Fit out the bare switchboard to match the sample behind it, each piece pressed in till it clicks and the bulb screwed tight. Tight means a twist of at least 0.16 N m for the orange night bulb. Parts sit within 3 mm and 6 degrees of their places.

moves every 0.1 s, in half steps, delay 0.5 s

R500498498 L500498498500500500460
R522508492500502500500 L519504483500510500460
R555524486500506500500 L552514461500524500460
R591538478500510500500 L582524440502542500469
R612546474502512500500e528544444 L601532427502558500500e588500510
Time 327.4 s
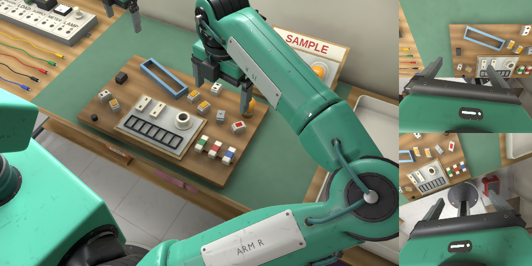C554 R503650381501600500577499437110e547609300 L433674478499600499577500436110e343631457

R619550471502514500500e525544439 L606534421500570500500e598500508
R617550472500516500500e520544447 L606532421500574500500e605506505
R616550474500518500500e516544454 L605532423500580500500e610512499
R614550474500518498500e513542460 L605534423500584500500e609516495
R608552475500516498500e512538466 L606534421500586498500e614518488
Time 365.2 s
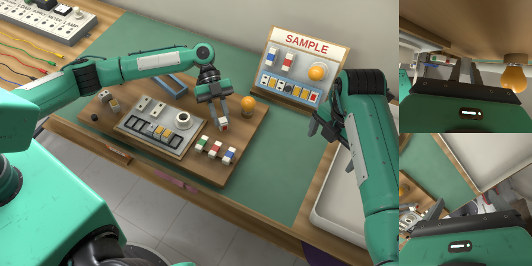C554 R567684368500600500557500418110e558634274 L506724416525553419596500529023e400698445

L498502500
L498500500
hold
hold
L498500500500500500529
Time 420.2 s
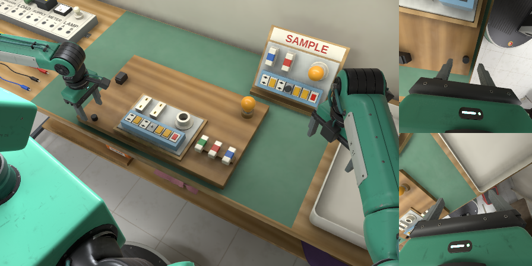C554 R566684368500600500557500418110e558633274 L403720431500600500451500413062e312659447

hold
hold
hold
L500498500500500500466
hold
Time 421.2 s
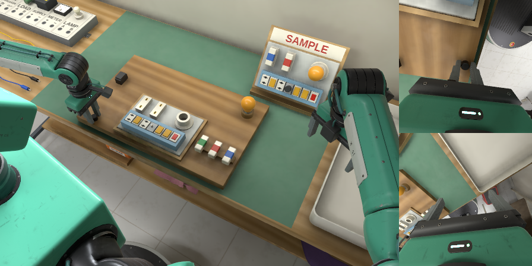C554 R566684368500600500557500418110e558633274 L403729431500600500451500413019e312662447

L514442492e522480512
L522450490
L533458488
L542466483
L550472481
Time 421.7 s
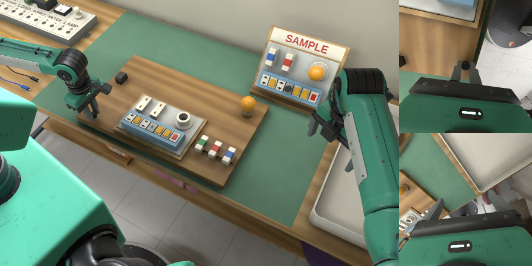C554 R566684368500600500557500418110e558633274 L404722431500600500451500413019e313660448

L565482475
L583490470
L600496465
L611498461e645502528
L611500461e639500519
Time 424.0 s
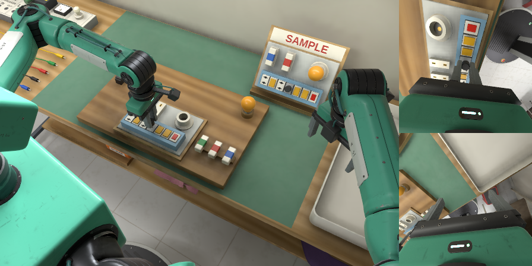C554 R567684368500600500557500418110e558633274 L453714414500600500451500413019e373660462

L498504500
L498510500
L498514500
L498516500
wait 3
L498514500
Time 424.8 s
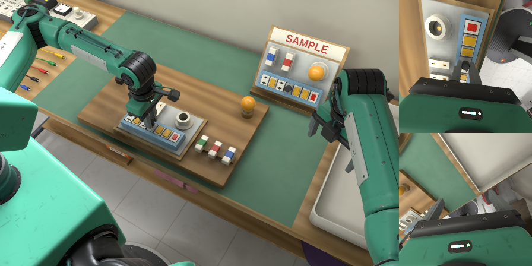C554 R566684368500600500557500418110e558633274 L453716414500600500451500413019e373661462

L498526500
L498520500
L498516500
L498506500
L498494500
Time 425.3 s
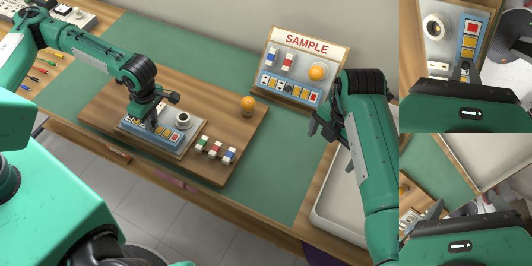C554 R566684368500600500557500418110e558633274 L453718414500600500451500413019e373662461

L498492500
hold
hold
hold
L498494500500500500540
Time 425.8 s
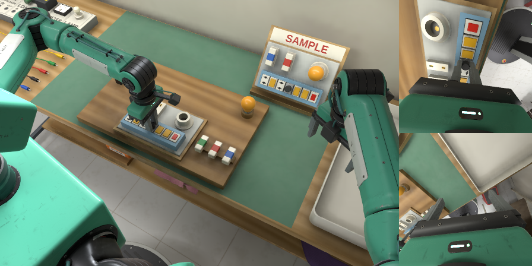C554 R567684368500600500557500418110e558634274 L453718414500600500451500413019e373663461

L498494500500500500540
L496496497500500500540
L496500497500500500520
hold
hold
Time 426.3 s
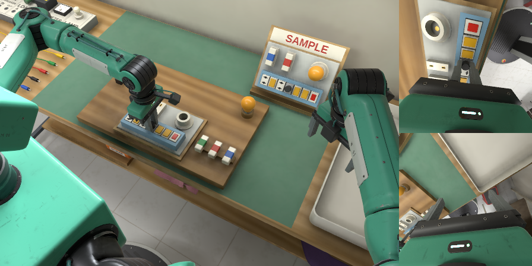C554 R567684368500600500557500418110e558633274 L453718414500600500451500413027e373663461

L500498500
L509486496
L520474491
L542474483
L561482475
L585490467e597490481
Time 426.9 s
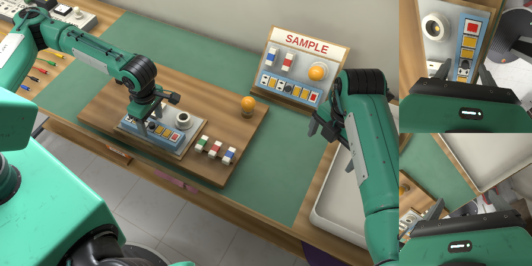C554 R567684368500600500557500418110e558633274 L453718414500600500451500413068e373662461

L600494461500502500500
L607496456
L607498456
L594502462
L576508471
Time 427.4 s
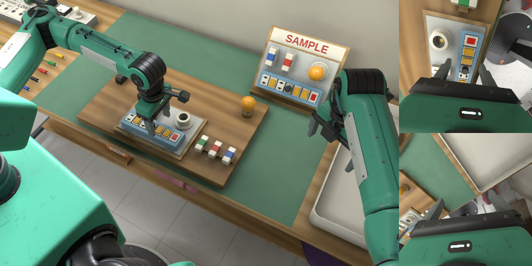C554 R566684368500600500557500418110e558633274 L463713410500600500451499413068e388660459

L559516478502502498500
L546522482
L533528488
L518532493
L505520497
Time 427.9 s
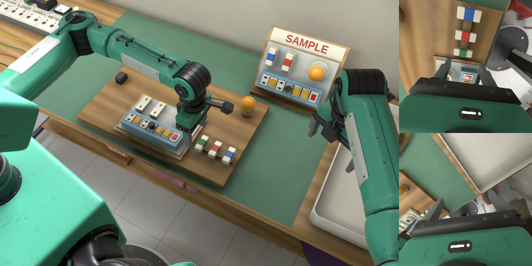C554 R567684368500600500557500418110e558633274 L490713399499600499450499413068e414660449

L500506500
hold
L498498500
hold
hold
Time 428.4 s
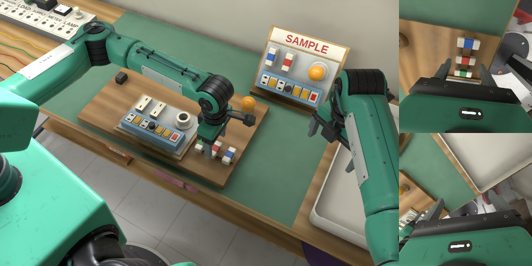C554 R567684368500600500557500418110e558633274 L500720395499600500450500414068e421664444

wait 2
L496512501500498498500
L494524501500496498500e496512501
L494528501e498512500
L496522499500498500500e500510498
L498514500
hold
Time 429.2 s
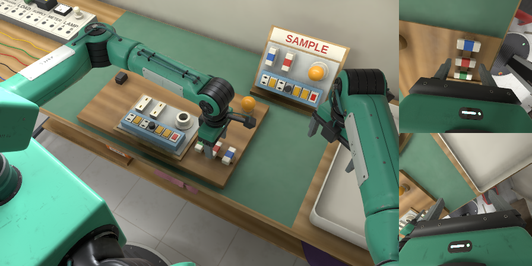C554 R567684368500600500557500418110e558633274 L500721396500600501450500413068e421665444

hold
hold
L498498500500500500460
L498498500500500500460
L496498499500500500460
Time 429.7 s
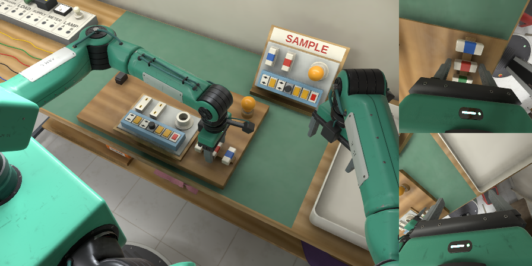C554 R567684368500600500557500418110e558633274 L500727396500600501452500412068e420666444

L496498499500500500490
L496484501500500500490
L493462503500500500490
L486446510
L477448516
L467456525
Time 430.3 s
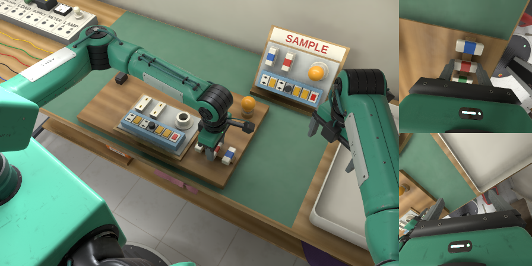C554 R567684368500600500557500418110e558633274 L499727396500600501452500412053e420666444

L460466531
L451476538
L441484546e439490532
L426492560e418490538
L410496573
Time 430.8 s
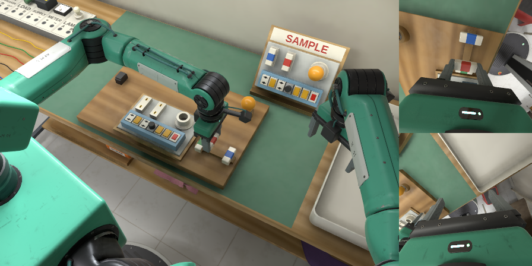C554 R567684368500600500557500418110e558633274 L496716399500600501452501412053e416661447

L400498580
L398500583
L407504575
L422508563
L441516546e432500506
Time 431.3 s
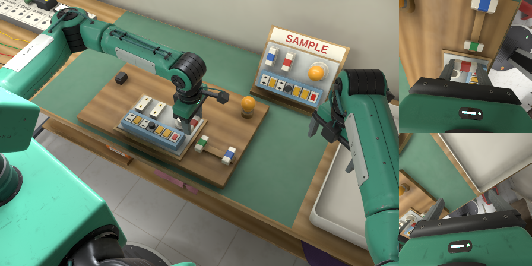C554 R567684368500600500557500418110e558633274 L479712413500600501452501413053e397659457

L462522530
L479520516500500500500
L491510506
hold
hold
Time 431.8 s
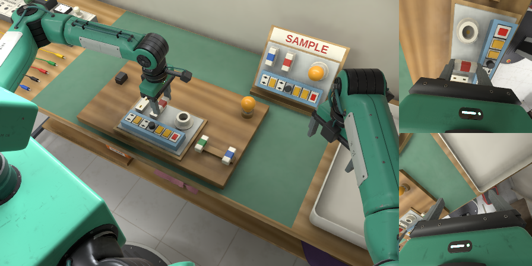C554 R566684368500600500557500418110e558634274 L457714431500600500452500413053e370660462

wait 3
L498504500
L500510500498502500500
L498516500
L498516500
L498510500
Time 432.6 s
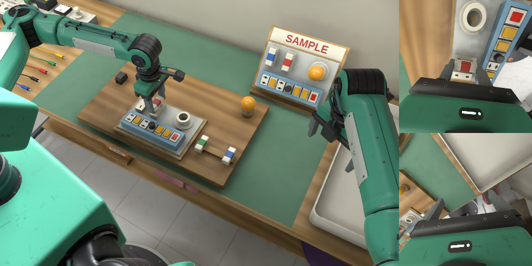C554 R566684368500600500557500418110e558634274 L455717434500600500452500413053e366661462

hold
hold
hold
L498514500
L498524500500500500500
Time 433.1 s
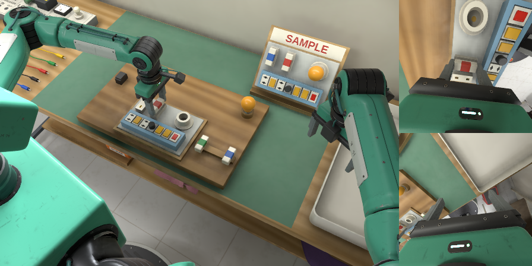C554 R566684368500600500557500418110e558634274 L455720434500600499451500413053e366662462

L496522497
hold
L496506497
L496498497
hold
hold
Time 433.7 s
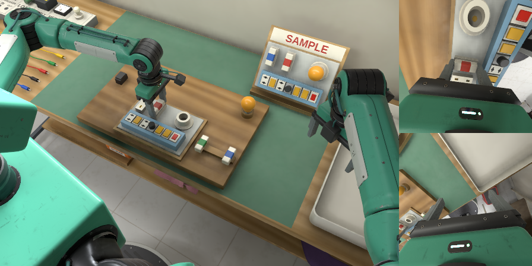C554 R566684368500600500557500418110e558634274 L455722434500600500451500413053e367663462

hold
hold
L498498500500500500515
hold
hold
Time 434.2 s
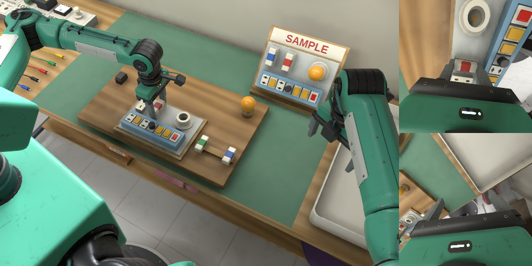C554 R567684368500600500557500418110e558634274 L455722434500600500451500413053e366663462

hold
L498496498
L498478498
L501460496
L517462483
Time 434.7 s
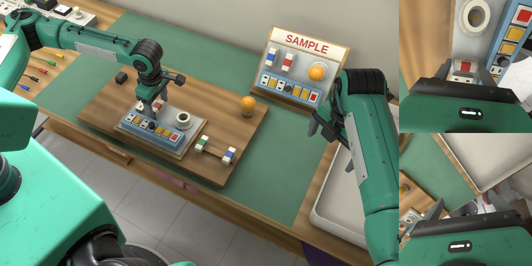C554 R566684368500600500557500418110e558634274 L455722434500600500451500413068e366663462

L541476465
L571488444e595494491
L592494427e615496484
L602498417e627500474
L602498417
L600498416
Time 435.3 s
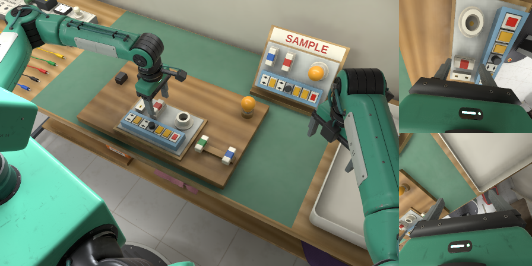C554 R566684368500600500557500418110e558634274 L459715430500600500451500413068e372661462

L600498418500502498500
L595500424
L588502428e598498442
L571508442
L555514453
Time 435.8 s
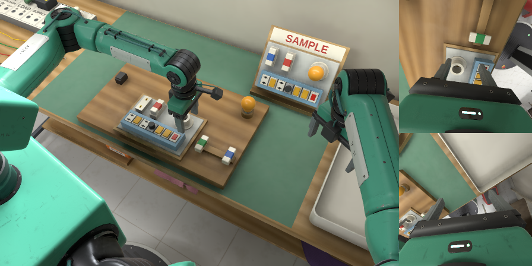C554 R567684368500600500557500418110e558633274 L485715410499600500451499413068e404661454

L536522470
L521526484
L507518493
L501506496
hold
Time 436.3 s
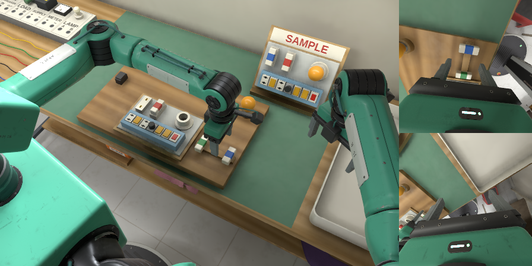C554 R567684368500600500557500418110e558634274 L507717392499600500451499413068e427661440

hold
hold
hold
hold
L496510501
L496524501502498500500
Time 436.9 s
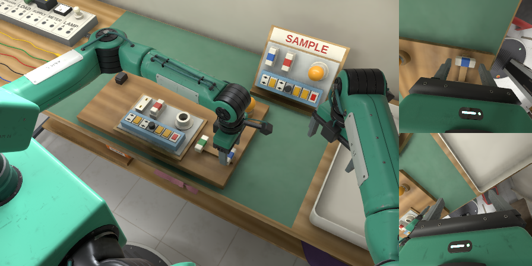C554 R567684368500600500557500418110e558634274 L510721390500600500451500413068e430664437

L496528501
L496522499
L496512499
hold
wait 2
L498498500500500498460
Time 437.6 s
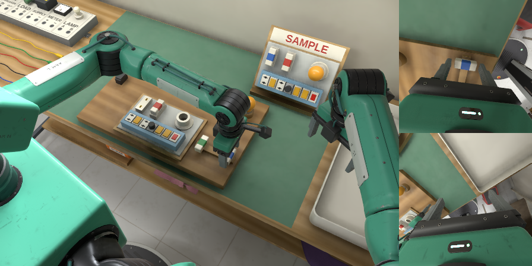C554 R567684368500600500557500418110e558634274 L509726390500600501451500413068e429666437

L498498500500500498460
L498498500500500500460
L498498500500500500490
L496482501500500500490
L491456504500500500490
L484438509
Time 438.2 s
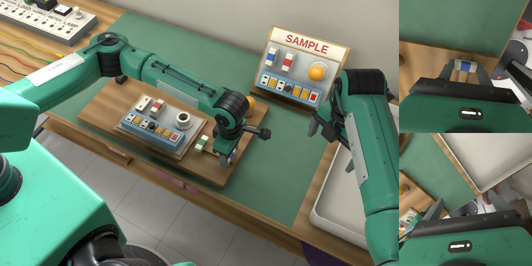C554 R567684368500600500557500418110e558634274 L509726390500600501451501413053e429667437

L475440514e483468517
L466450522e473472524
L456462529e460478531
L444474539
L428482552
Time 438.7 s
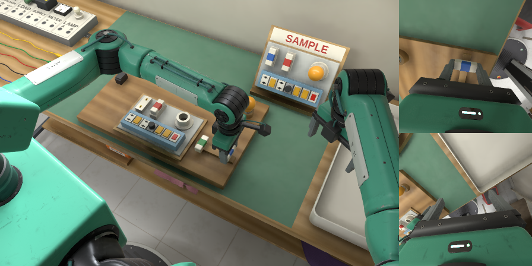C554 R567684368500600500557500418110e558634274 L508719391500600501451501413053e428663439

L413490564
L402496572
L397498573e390498547
L395498575e383496542
L395498575500500502500e378498535
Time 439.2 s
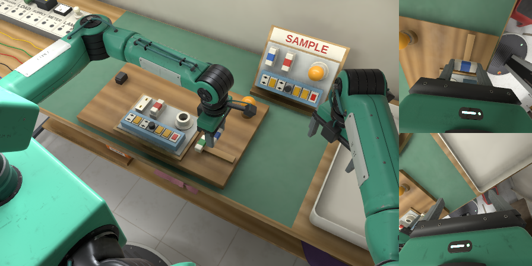C554 R567684368500600500557500418110e558633274 L496711400500600501451501413053e416658448

L397498575e380504525
L397500575e379504517
L399504573e382498509
L411508563
L432514549
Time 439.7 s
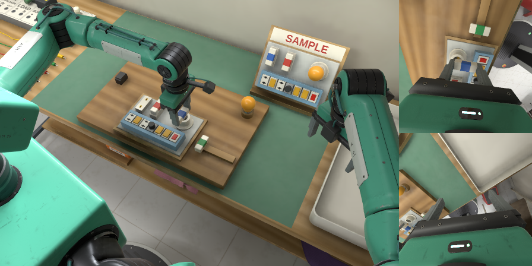C554 R567684368500600500557500418110e558634274 L470710420500600501451501413053e386658460

L453520534
L467532523
L482528511
L493514503
hold
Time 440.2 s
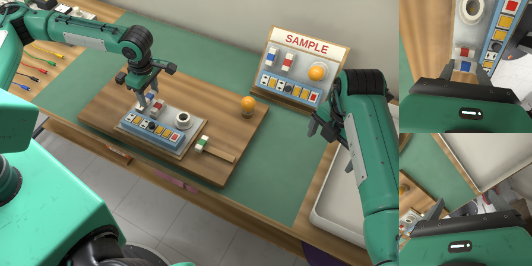C554 R566684368500600500557500418110e558634274 L447712437500600500451500413053e358659462

hold
hold
hold
hold
hold
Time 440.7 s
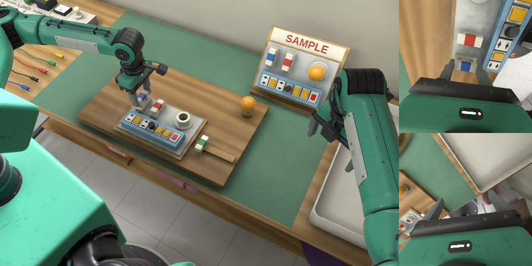C554 R566684368500600500557500418110e558634274 L443717440500600501451500413053e353661461

L498502500498500500500
L498508500
L498516500498500500500
L498516500
L498510500
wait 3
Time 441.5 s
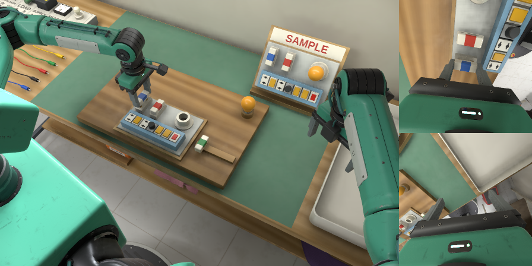C554 R566684368500600500557500418110e558634274 L443719440500600500451499413053e352662461

L498514498
L498524498
L498522498
hold
L498506500
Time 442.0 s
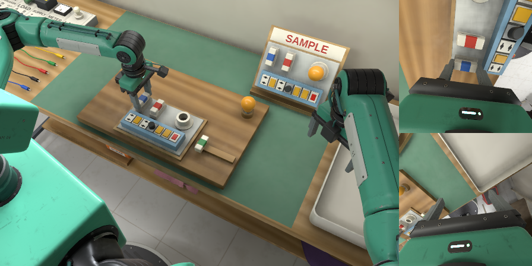C554 R566684368500600500557500418110e558634274 L443720441500600499451499413053e352663461

L498498500
hold
L498496498
hold
hold
L498498498500500500510
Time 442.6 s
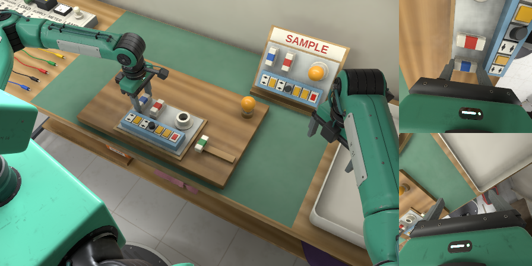C554 R566684368500600500557500418110e558634274 L443722440500600500451500413053e352663461

L498498498500500500508
hold
hold
L498494500
L502472498500496500500
L509448497500492500500e516472503
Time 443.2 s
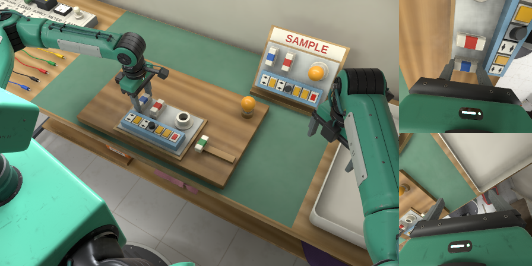C554 R566684368500600500557500418110e558634274 L443722440500600500451500413062e353663461

L519442495500488500500
L531448495500484500500
L543462496500482500500
L558470494500480500500
L575480491500472500500
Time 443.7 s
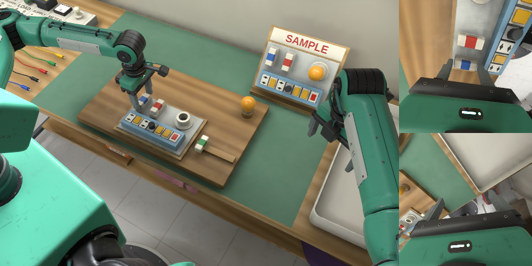C554 R566684368500600500557500418110e558634274 L444716440500600500454499411061e354661461

L595486491500466498500
L614494488500458498500
L626498488500450498500e630494479
L632498487502448498500
L637496486502446498500
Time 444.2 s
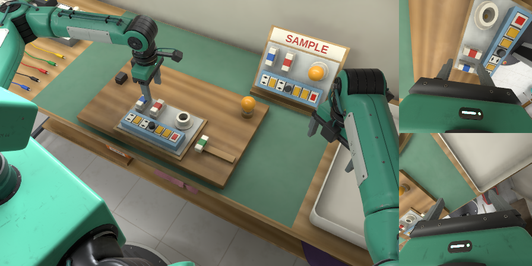C554 R566684368500600500557500418110e558633274 L457707439499600499471499404061e368657462

L637498486500448498500
L634500488500450498500
L630502489502456498500e623494429
L620504489503462496500
L593508492503474496500
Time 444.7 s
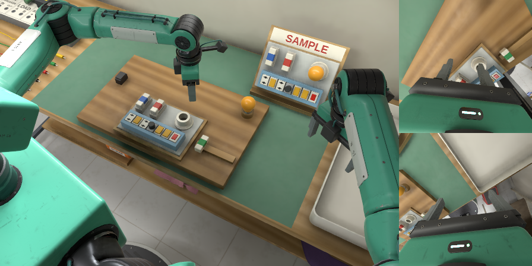C554 R567684368500600500557500418110e558634274 L491706436499600500514500401061e400656456

L560516495500484498500
L527512499
L506504501
L498498502502500498500
hold
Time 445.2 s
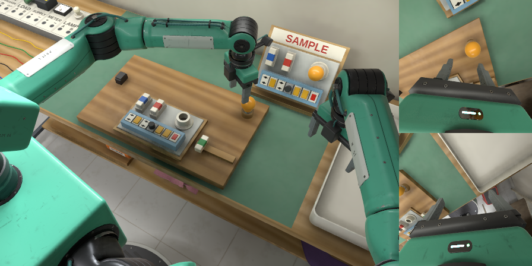C554 R567684368500600500557500418110e558633274 L523708432499600500548500412061e430655438

hold
hold
hold
hold
hold
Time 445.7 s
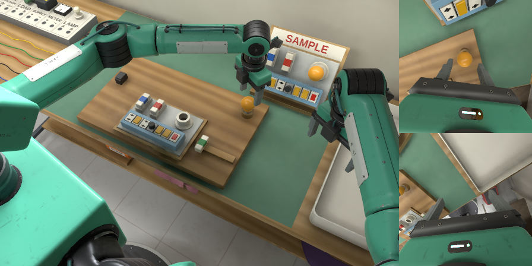C554 R566684368500600500557500418110e558633274 L527709432500600500551501414061e433656435

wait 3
L494524501500500500497
L491548503
L493556503
L496542501
L496524499
L496506499500500498500
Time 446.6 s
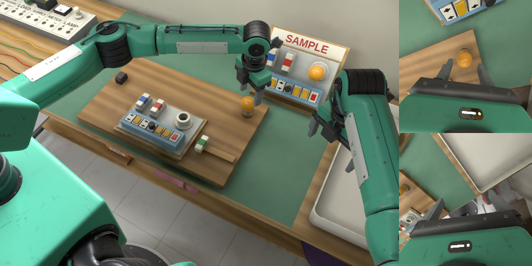C554 R567684368500600500557500418110e558633274 L527711432500600501551501414061e433657435

hold
hold
hold
hold
L498498500500500500483
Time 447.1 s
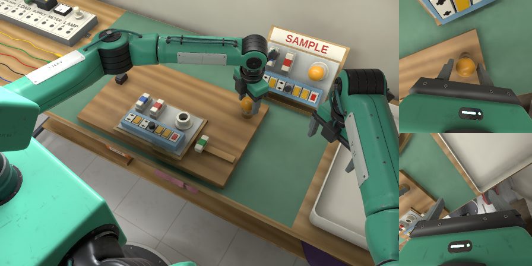C554 R567684368500600500557500418110e558633274 L526721433500600500551501414058e432662435

hold
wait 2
L496486499
L496466499500500500497e502476498
L494450499500494500500
L491444496500484500500
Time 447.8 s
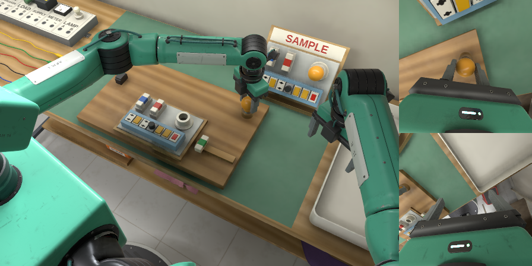C554 R567684368500600500557500418110e558633274 L526721433500600500551500414044e432662435

L481448494500474500500
L471456493498464498500
L459466491498456498500
L447472490500448500500
L437480487500438500500
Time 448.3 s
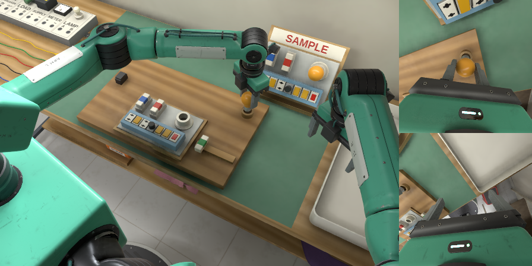C554 R567684368500600500557500418110e558633274 L525712433500600501555501417044e432657436

L430488483498426500500e447498537
L422494484498416500500
L418496483498410500500
L416500481498406500500
L414502480498406500500e435508531
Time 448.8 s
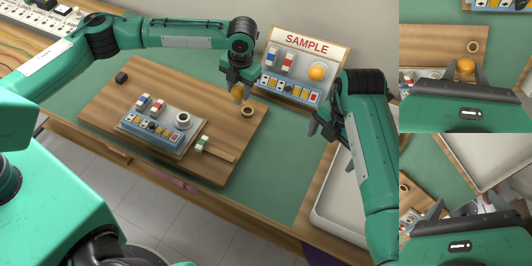C554 R567684368500600500557500418110e558633274 L515704430501600501585500448044e422655444

L410502480500410500500
L408504479500414502500
L418508481498428502500
L437516487498452500500
L461516493498474500500
